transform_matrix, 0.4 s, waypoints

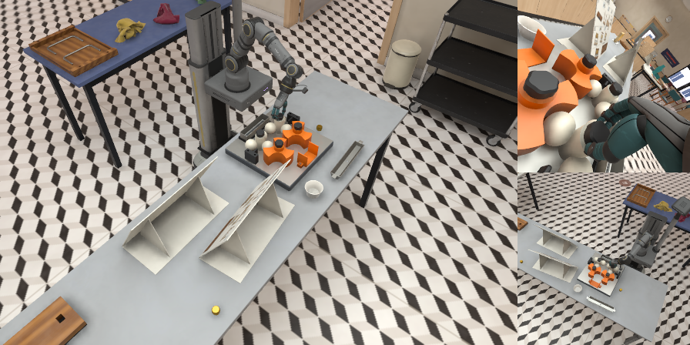R 484 -185 136, 0 1 -100, -7 -100 -1, 32, tips 15 18 105, 20 62 106, 5 62 105. Base. Camera 1272 -1363 1334, -40 52 -75, 79 62 1
matrix: 0.997 -0.073 -0.001 0.484 -0.073 -0.997 0.007 -0.185 -0.002 -0.007 -1.000 0.136; gripper: 0.032; thumb: 0.015 0.018 0.105; index: 0.020 0.062 0.106; middle: 0.005 0.062 0.105
base: 0.000 0.000 0.000

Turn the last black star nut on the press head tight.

matrix: 0.596 -0.803 -0.001 0.484 -0.803 -0.596 -0.001 -0.185 0.000 0.002 -1.000 0.135; gripper: 0.017; thumb: 0.014 0.031 0.102; index: 0.019 0.055 0.104; middle: 0.005 0.056 0.103
